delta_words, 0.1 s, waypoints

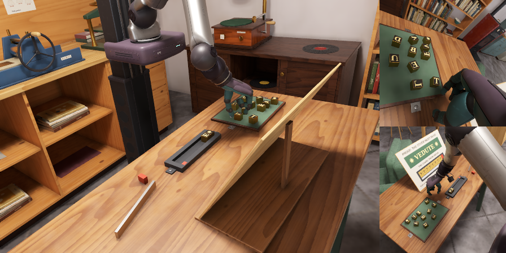R 124 457 902, 0 100 0, 97 0 26, 20, tips 15 23 124, 15 71 125, 6 44 74, -10 40 66, -22 39 59. Base. Camera 528, -4 48 87, 100 9 0

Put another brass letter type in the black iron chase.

R right 49 away 30 ccw 23 open 1t500501500i500500500m500500500r500500500l500500499
